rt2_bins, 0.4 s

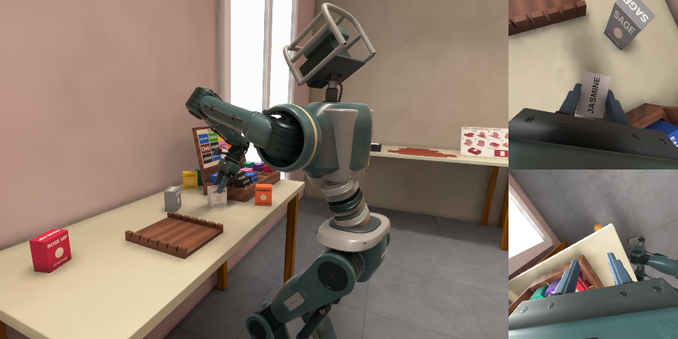R 448 -459 152, 0 -1 -100, -100 2 0, 51. L 450 95 75, 18 46 -87, 94 -35 1, 43. Base. Camera -369 848 405, 62 -75 -22, -77 -64 2

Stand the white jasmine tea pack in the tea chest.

0 128 128 128 128 128 128 137 128 125 159 120 143 93 158 128 128 128
